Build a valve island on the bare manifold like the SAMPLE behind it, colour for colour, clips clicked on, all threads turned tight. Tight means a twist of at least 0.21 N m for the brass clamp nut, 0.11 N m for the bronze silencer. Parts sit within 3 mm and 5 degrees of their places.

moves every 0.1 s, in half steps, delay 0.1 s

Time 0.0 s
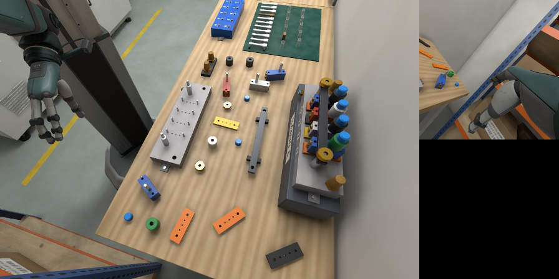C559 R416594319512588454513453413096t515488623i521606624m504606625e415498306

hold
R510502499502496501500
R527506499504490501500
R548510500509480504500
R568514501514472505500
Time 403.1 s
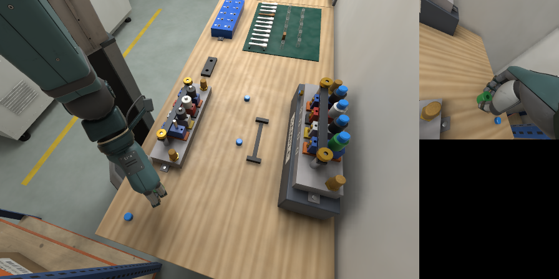C559 R468612295500600499555499416021t515528624i522564626m504564625e454472309

R520456596502480500500
R520456596502478500500
R520456594500476500500
R520460594500476500500
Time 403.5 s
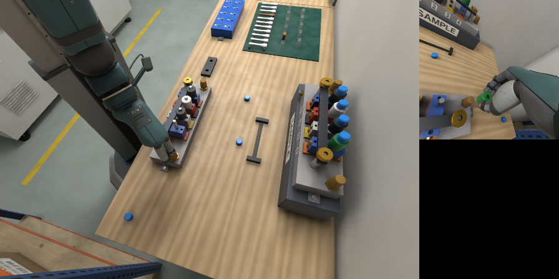C559 R471603312500600499566499425021t515528624i521564625m504564625e463464319

R519464590502476500500
R517480574502480500500
R512502547500486500500
R506514525500492500500
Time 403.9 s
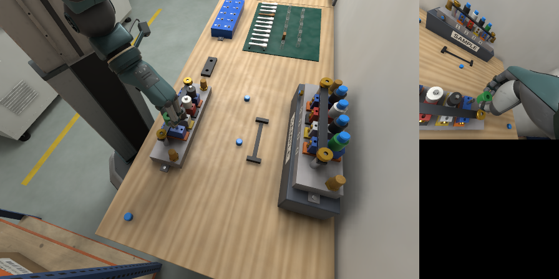C559 R474598329500600499577499436021t515528624i521564625m504564625e470462328

hold
hold
hold
hold
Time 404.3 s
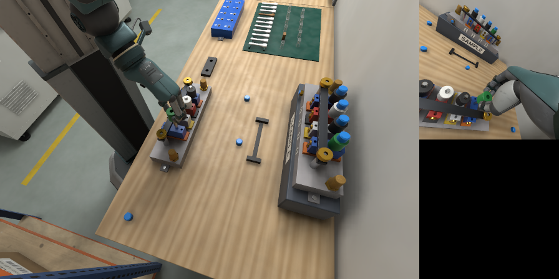C559 R475599330501600499578499438021t515528624i521564625m504564625e471463328

hold
R500500500502502500500
R500502498504506499500
R499504496504506499500
R499506496502504500500
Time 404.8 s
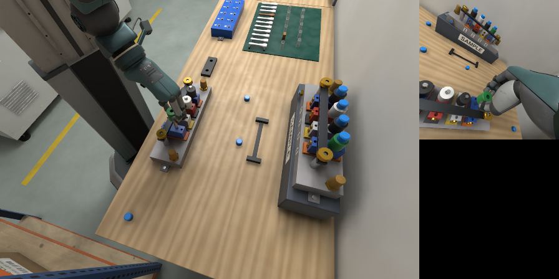C559 R475600330501600501576500435021t515528624i521564625m504564625e471463328

R499504496
R501504498500502500500
R501504498
R501504498
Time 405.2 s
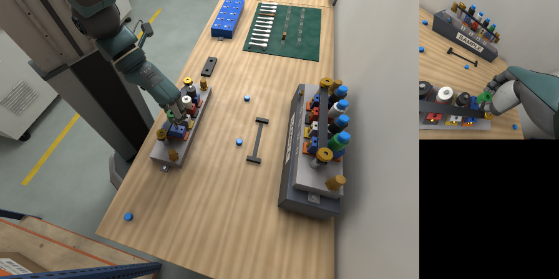C559 R475601330501600502575500434021t515528624i521564625m504564625e471464327

R499502496
R500502498t503514497
R500504498
R500506502
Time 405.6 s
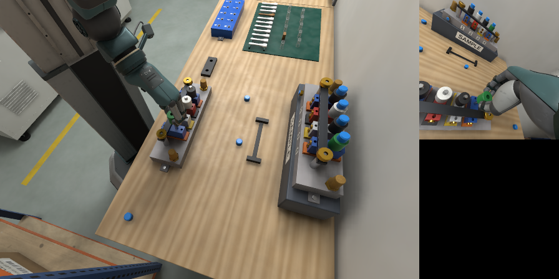C559 R475601329501600501575500434021t516528625i521564625m504564625e471465327

R499506502t501512497i499492498m500496499
R500506502t501510497i499493498m500497499
R500508500
R500510500i500493498
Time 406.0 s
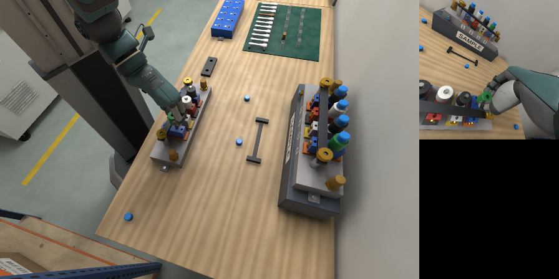C559 R475603329501600502575500434021t516528624i521565625m504564625e472467327

R500510500
R500510502
R499510502
R498510500
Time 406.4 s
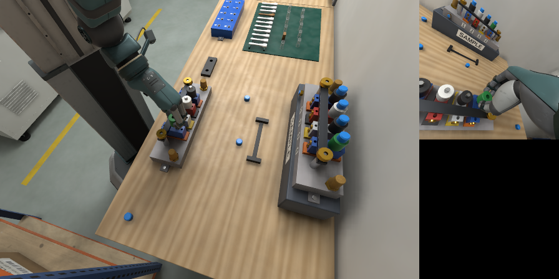C559 R475605330501600502575500434021t516528624i521564625m504564625e472469326

R500510500
R500508500
R500508500
R500510500
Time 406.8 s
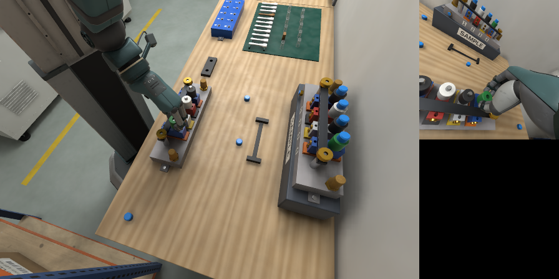C559 R475607329501600501575500434021t516528624i521565625m504564625e473471326

R500510500
R500508500
R500508500
R500510500
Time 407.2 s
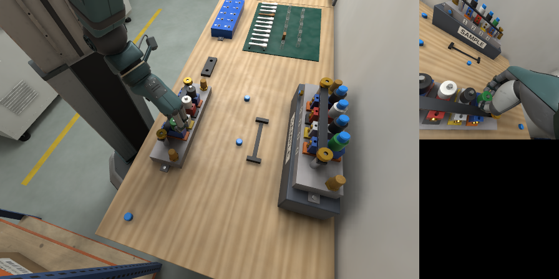C559 R475609329501600502575500434021t516528624i521565625m504564625e473473326

R500508500
hold
hold
Rt500505499i500497499m500498500
Rt500501500i500499500m500499500
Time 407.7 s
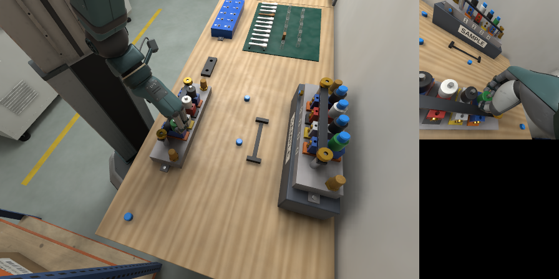C559 R475610329501600501575500434023t516527625i521565626m504564625e473474325

Rt500498500i500502500m500502500
Rt500496500i500504500m500505500
Rt500492500i500509500m500510500
hold
Rt500496500
hold
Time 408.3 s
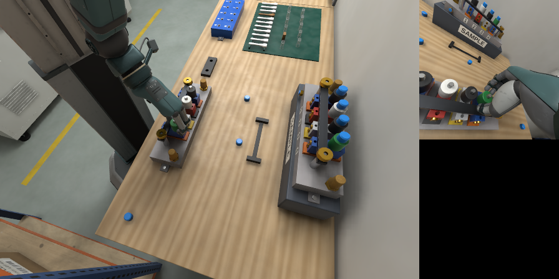C559 R475610329501600502575500434039t516520625i522574626m504574625e473475325

hold
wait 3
R500492500
R500478500
R500468500
